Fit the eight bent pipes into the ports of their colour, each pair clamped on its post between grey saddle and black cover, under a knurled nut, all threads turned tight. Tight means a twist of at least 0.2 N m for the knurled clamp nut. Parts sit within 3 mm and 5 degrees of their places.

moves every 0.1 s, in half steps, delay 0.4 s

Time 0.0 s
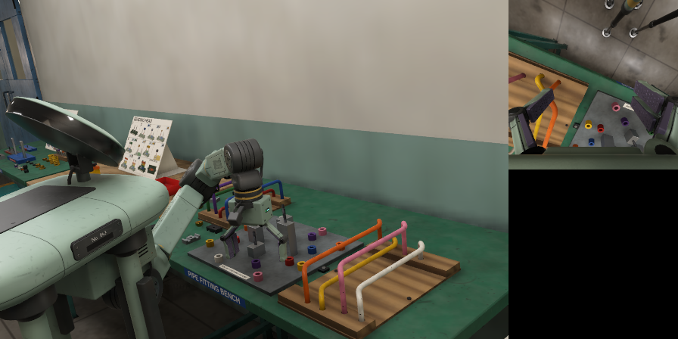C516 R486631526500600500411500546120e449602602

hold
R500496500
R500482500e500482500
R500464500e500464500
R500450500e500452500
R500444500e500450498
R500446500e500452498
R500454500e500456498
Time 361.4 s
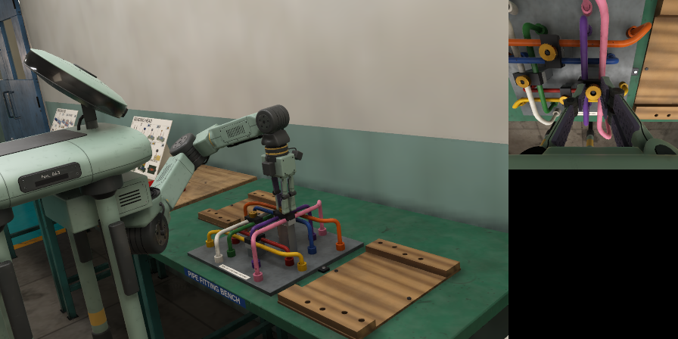C516 R505625595501600500556499417025e437591648

R494500506502610502500e496496500
R494500506502610502500e496494498
R494500506502610502500e500500500
R495500508504612502500e502502500
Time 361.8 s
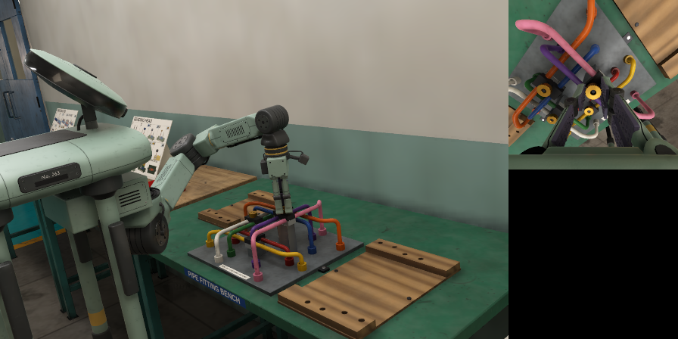C516 R505625594501600499481500402025e436591648

R497500508504612502500e504504500
R497500508504608502500e498494498
R496500506502608502500e498496500
R496500506502608502500e496494500
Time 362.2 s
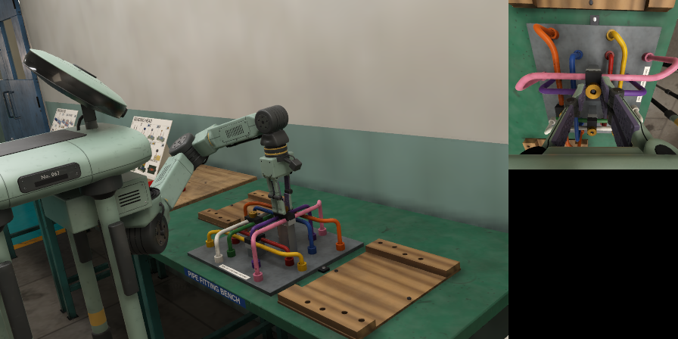C516 R505625594501600499412500453025e436592648

R496500506502612500500e496494498
R496500506502610500500e498500500
R496500506502612500500e496494498
R496500506502612502500e498498500
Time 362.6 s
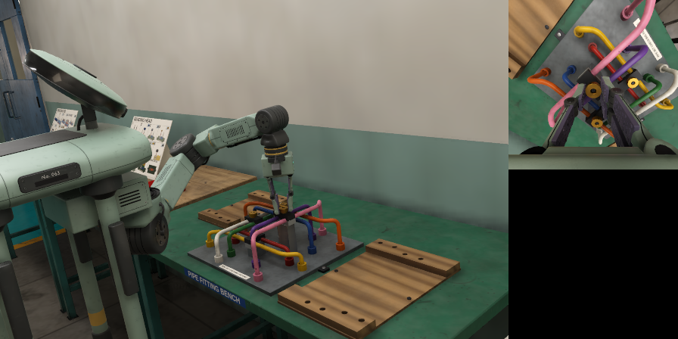C516 R505625594501600499402501518024e437592648

R496500506502604500500e496492498
R496500506502566500500
R496500506502528500500
hold
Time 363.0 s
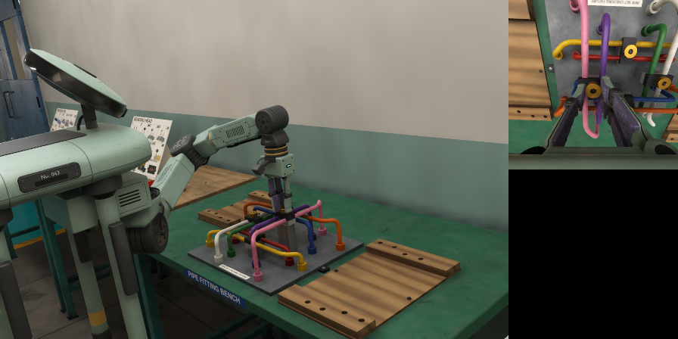C516 R505625594501600499443501582024e436591648

R496498506502500502500
hold
R496500506502496502510
R496500506502482502500
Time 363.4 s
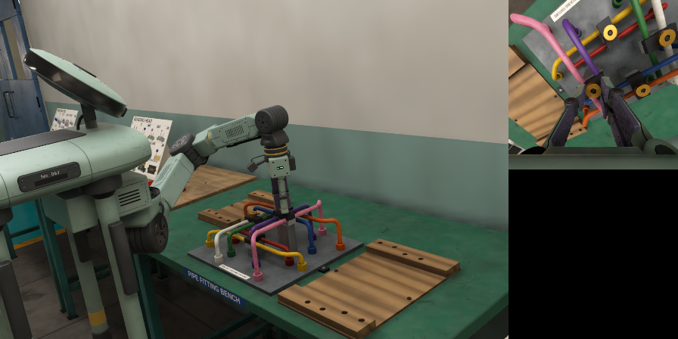C516 R505625594501600499489501599024e436591648

R498500504502462502500
R500500502500432500500e479462490
R500500500500404500500
R500500500500388500500e483468489
